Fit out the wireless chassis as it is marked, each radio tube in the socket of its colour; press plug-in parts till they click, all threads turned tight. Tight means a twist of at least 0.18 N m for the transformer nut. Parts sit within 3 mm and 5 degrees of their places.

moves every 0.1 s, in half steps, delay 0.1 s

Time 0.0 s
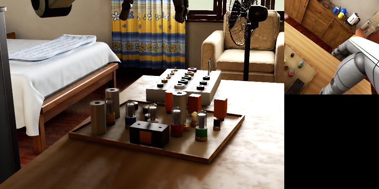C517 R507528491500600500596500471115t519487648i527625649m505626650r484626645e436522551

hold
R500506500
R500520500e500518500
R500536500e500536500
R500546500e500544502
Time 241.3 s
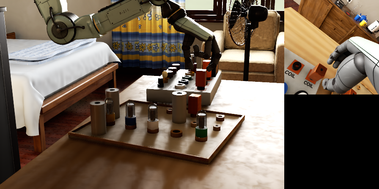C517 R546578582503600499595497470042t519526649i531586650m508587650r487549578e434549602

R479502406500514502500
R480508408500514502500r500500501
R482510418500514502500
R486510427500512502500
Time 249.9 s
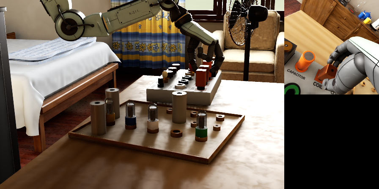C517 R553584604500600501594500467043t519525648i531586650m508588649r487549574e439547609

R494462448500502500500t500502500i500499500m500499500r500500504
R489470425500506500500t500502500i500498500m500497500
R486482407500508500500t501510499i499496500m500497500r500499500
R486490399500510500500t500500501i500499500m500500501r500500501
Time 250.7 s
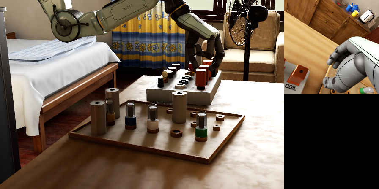C517 R547575568500600501590500457035t520530648i530584650m508584649r487549580e439547598

R486500397500508500500
R486502397498510500500
R486504397498510500500
R486504399498510500500
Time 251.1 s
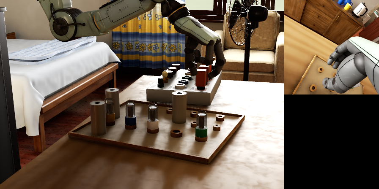C517 R544576545500600501587501451037t520528648i530584650m508584649r487549580e440545590

R486502399498510500500
R486504399500510500500
R487504403500510500500
R487506411498508498500
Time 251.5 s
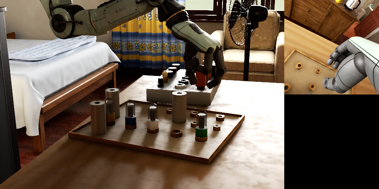C517 R541577523500600501583501445037t520528648i530584650m508584649r487549580e442541580

R488506421498506498500
R489508435498506500500
R492508447
R495514466
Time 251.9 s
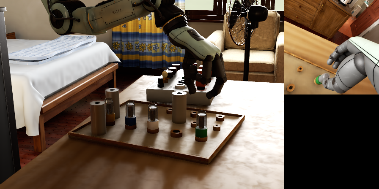C517 R538578506500600501581501441037t520528648i530584650m508584649r487549580e444537572

R498518482
R499512494
hold
hold
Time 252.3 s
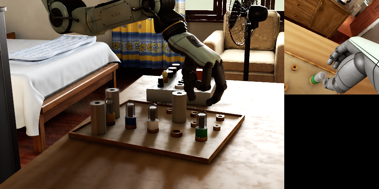C517 R538581502500600500580500441037t520528648i530584650m508584649r487549580e444536569

hold
R500512502500502500500
R503526504
R501536504
R500540500500500498500
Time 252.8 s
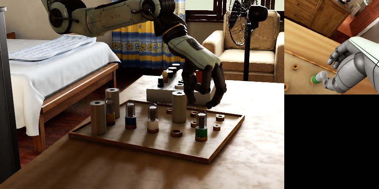C517 R538584503500600501580501440037t520528648i530584650m508584649r487549580e444536570

R500542500
R500538500t500501500i500499500m500499500
R500530500t500505500i500496500m500496500
R500522500i500496500
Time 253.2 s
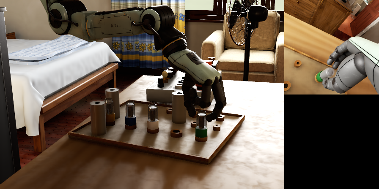C517 R538593503500600501580500440037t520528648i530584650m508584649r487549580e443537570

R500512502t500504500i500496500m500496500
Rt500504500i500496500m500496500
R498500500i500496500m500496500
Rt500504500i500495500m500496500
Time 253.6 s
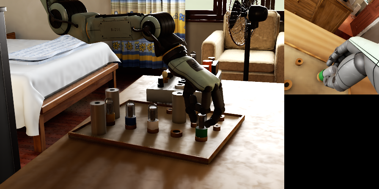C517 R538596503500600500580500440026t520534649i530579650m508578649r487549580e443537571

Rt499500500i500495500m500496500
Rt500499500i500495500m500501500
R500498500t501511497i499496498m500496498r500500498
R500482502t502524493i499492497m499491496r500500496
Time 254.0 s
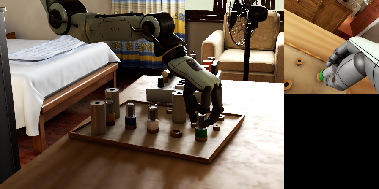C517 R538596503500600500580500440022t519534649i531574650m508575650r487549580e443537571

R501462504t503525492i499491497m499490496
R500450520500498500500t502521494r500500496
R500446543500494500500t502520493i498489496m500489496r500500497
R501448569500484500500t502522493i498488496r500500497
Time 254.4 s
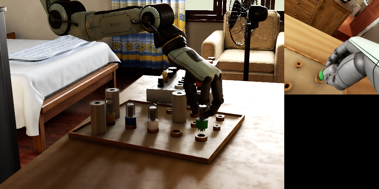C517 R538589505501600500580500440018t520538648i531574650m508575649r487549576e443538572

R501454587500476502500t503525491i497487495m499487495r500501497
R501464598500472502500t503528489i497486495m499486494r500501497
R502470602500470500500t503529489m499486494r500501497
R500474604502468500500i498485495r500501497
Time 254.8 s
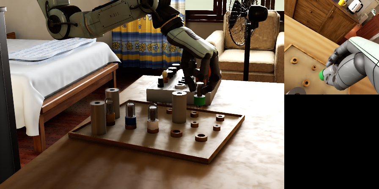C517 R538579523500600499589499454017t520538648i530574650m508575649r487550572e439542579

R500478604502468502500r500501497
R500480606502470502500
R502482606502470502500
R500484606502468502500
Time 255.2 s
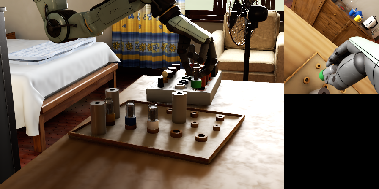C517 R538573546501600499597499476017t520538648i531574650m507575649r487551568e436546587

R500484606502468500500
R500488606502468500500
R501488608502468502500
R503490607502468502500
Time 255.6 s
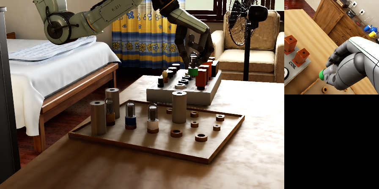C517 R538570569501600500600499499017t520538648i531574650m507575649r487551568e435548593

R502492606500468500500
R500496606500468500500
R500500606502468500500
R500506604502470500500
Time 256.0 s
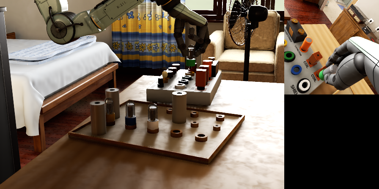C517 R539568593500600499597500524017t520538648i531574650m507575649r487551568e435549599

R500512602502470502500
R501522589502474502500
R501530575502480500500
R501538555502488500500
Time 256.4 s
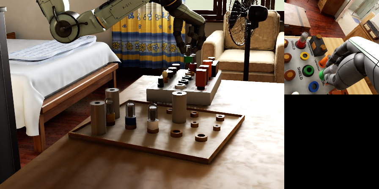C517 R539571615500600500590500544017t520538648i531574650m507575649r487551568e436549604

R499542535502494500500
R499538516
R501532506
R502518500
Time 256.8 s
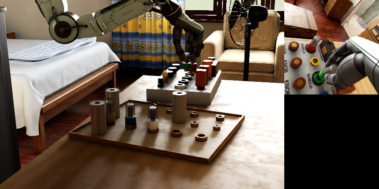C517 R539580624500600500587500550017t520538648i531574650m507575649r487551568e434550607

hold
hold
hold
R498502498502500498500
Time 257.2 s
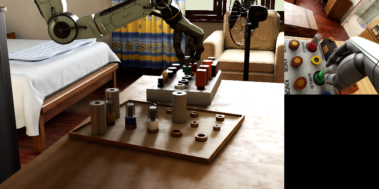C517 R539582624500600500587500550017t520538648i531574650m507575649r487551568e433550607

R496506499501500496500
R498506498
R500506500
R500508500
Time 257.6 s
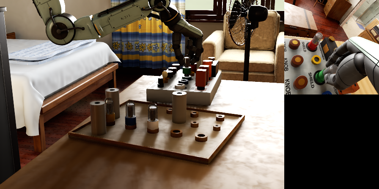C517 R539583624502600501587498550017t520538648i531574650m507575649r487551568e432550607

R500508500
R500504500
Rt502528489r500501500
hold
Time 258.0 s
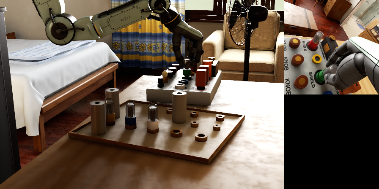C517 R539584624502600501587498550017t520538648i531574650m507575649r487551568e431551607

hold
R500510500t503530488i497483494m500484493
R500520500t503531488
R498522500
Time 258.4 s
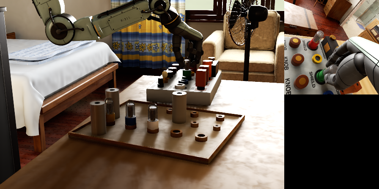C517 R539586624502600501587498550017t520538648i530574650m508575649r487552568e431551607

R498528500
R500538500
R500544500t504532487i498484494
hold
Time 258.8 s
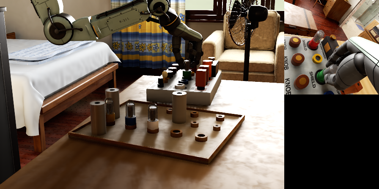C517 R539586624504600501587496550017t520538648i530573649m508574649r487552568e431551607

R498544500
hold
hold
R498530500
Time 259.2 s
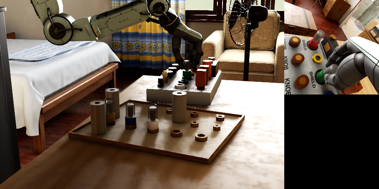C517 R539586624504600501587496550016t520538648i531573649m508574648r487552568e431551607

R498518500
R500506500
R498496500
R498494500500500500500
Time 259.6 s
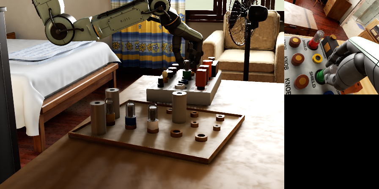C517 R539586624502600501587498550017t520538648i531573649m508574649r487552568e431551607

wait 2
Rt501517495i498492498m499492497
Rt500499500i500499500m500499500
R498498500i500501500m500501500
R498500500
R498502500t500500499i500501499m500501499
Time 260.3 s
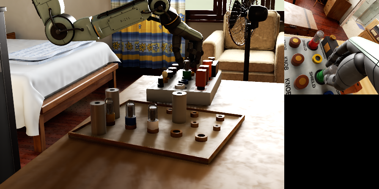C517 R539586624502600501587497550021t520536648i532575650m508576650r487552568e431551607

hold
R500504500t500495500i500504500m500504500r500500501
R500500500t500492500i499508500m500508500r500498505
R500482500t500494501m500508501r500497508
R500462498m500503501r500497508
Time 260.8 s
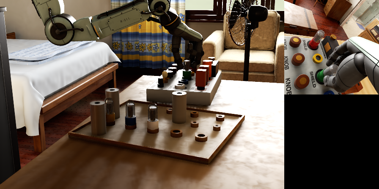C517 R539586624502600501587498550030t520532648i531580649m508581649r487551570e431551607

R497440496i500501501r500499506
R496426491500502500500m500499500
R486424470500510500500r500500502
R476434450500518502500
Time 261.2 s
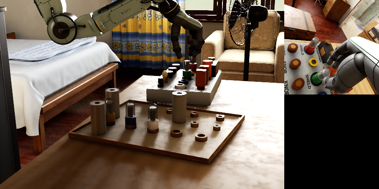C517 R538574623503600501587497549037t520529649i531584650m508584650r487548578e433550607

R469454437500528502500r500500501
R466474433500534502500
R466490431500536502500
R468498431498538502500
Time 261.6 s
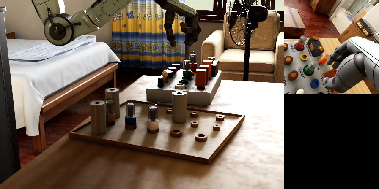C517 R532563610503600501595497531036t520529649i531584650m508584650r487548580e430551604

R468504431498538502500
R466510431498536502500
R466512431498536500500
R468514431500536500500
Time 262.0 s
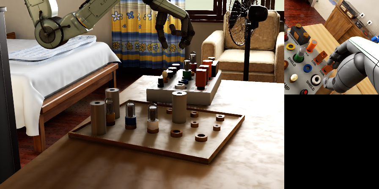C517 R525563595502600501600498503036t520529649i531584650m508584650r487548580e423553603

R468514433500536502500
R468514433498538502500
R466514431498538502500
R466514431498536500500
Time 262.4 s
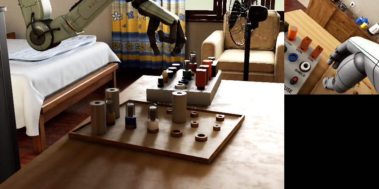C517 R517566580502600501597499475036t520529649i531584650m508584650r487548580e416555603

R466514433498536500500
R466514433498536500500
R468514433498536502500
R468516433498536502500
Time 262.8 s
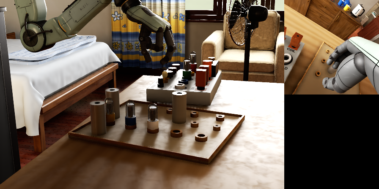C517 R509569564502600500586499449036t520529649i531584650m508584650r487548580e411556602

R468516431498538500500
R466514431500538500500
R466514433500536502500
R468516433498536502500
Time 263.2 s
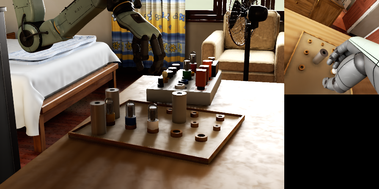C517 R502572549501600500568499427036t520529649i531584650m508584650r487548580e409556602

R468518433498536502500
R469518435498534500500
R472518440498530500500
R476518450498522502500
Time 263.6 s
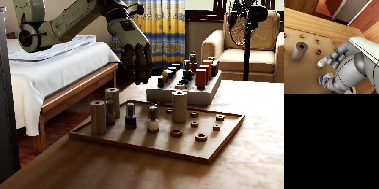C517 R495576534501600500546500411036t520529649i531584650m508584650r487548580e410555600

R485520466498512502500
R493520483
R497512495
R498504500
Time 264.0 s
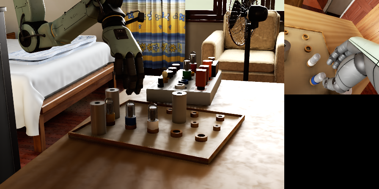C517 R491580526500600500536500407036t520529649i531584650m508584650r487548580e411555598

hold
hold
R502512500500500498500
R502526502
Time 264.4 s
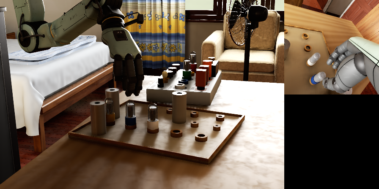C517 R491581526499600500536500407036t520529649i531584650m508584650r487548580e410555599

R500536502
R500542502
R500542500
R500538500t500501500i500497500m500498500
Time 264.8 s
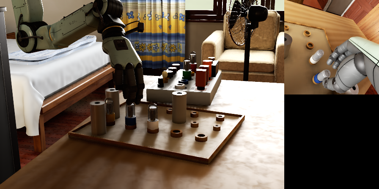C517 R491588526500600500536500407036t520529649i531584650m508584650r487548580e408556600

R500530500t500505500i500494500m500495500
R500522500i500494500m500495500
R498512500t500504500i500493500m500495500
Rt500504500i500494500m500495500
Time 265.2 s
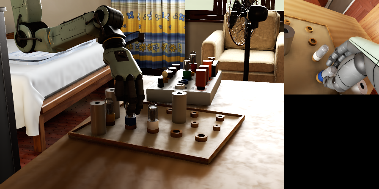C517 R491595526500600500536500407028t520532649i531579650m508580650r487548580e407556601

R500500500i500493500m500495500
R500500500502500500500t500499500i500498499m500495500
Rt500499500m500495500
Rm500497500
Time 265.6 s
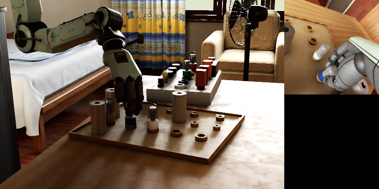C517 R491596526500600500536500407021t519533649i531573651m508574650r487548580e406556601

R500498500t501513497i499493499m500496498r500500499
R502482502t502521494i498489497m500493496r500500496
R505466507500498500500t501518495i498491497m500494496
R514468528500490500500t502519494i498489496m499492496r500500496
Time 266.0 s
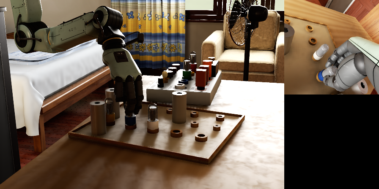C517 R491594526500600500536500407019t520535648i531572650m508572650r487549578e407556601

R525476546500480500500t502522493i498488496m499490496r500500497
R529484555500472500500r500500497
R530486557500466500500i498487496r500501497
R530488557500464500500t503525492i498486495m499489495r500501497
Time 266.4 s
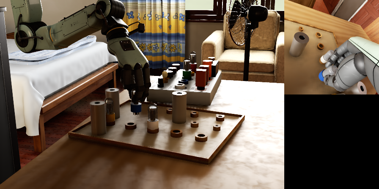C517 R496588535500600500548500412018t519536648i531572650m508572650r487549573e406556602

R529490555502464500500t503528490i497484494m499487494r500501497
R529490555502466500500t504530489i497483494m499486493r500501497
R531490555502464500500
R531490555502464498500m500487494r500501498
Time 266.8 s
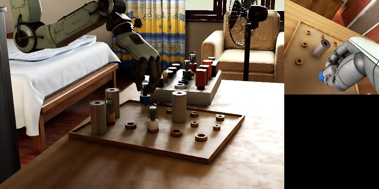C517 R502586548500600500570500429017t519536648i531571650m507572649r487550569e405556603

R529490555502464498500r500501499
R529492555500464500500
R531492555500466500500
R532492557502466500500
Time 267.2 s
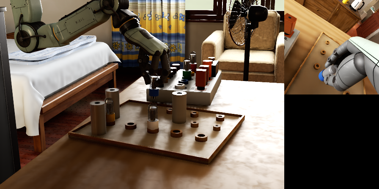C517 R509584560500600500587500451017t519536648i532571650m508572649r487551568e406556604

R529492555502464500500
R529492555502464500500
R529492555502464500500
R529492555502464500500
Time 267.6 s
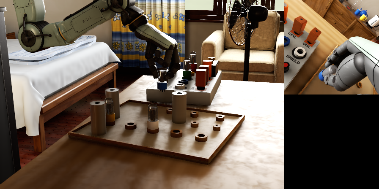C517 R516582573500600500597500476017t519536648i532571650m508572649r487551568e410556603

R529492555502466500500
R530492557502466500500
R529494555502464500500t505530489i495483493
R529494555502464500500
